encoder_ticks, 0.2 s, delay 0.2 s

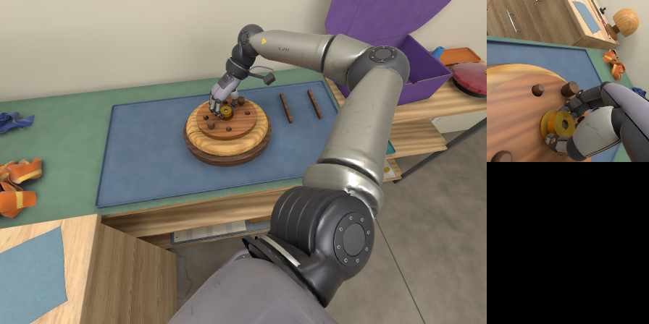R joints 126 76 41 87 136 69 97, 447 -328 120, 0 -1 -100, 20 98 -2, 26, tips 13 19 104, 18 58 105, 3 58 105, -10 52 102. Torso joints 753. Base. Head -45 61. Camera 97 -49 608, 34 -34 -87, -71 -70 0
3486,2912,2515,3039,3595,2832,3153,26,13,19,104,18,58,105,3,58,105,-10,52,102,753,0,0,2048,1534,2740

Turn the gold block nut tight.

3609,3114,2497,3271,3202,2652,3801,11,14,28,102,17,52,104,3,55,104,-10,52,102,753,0,0,2048,1535,2740
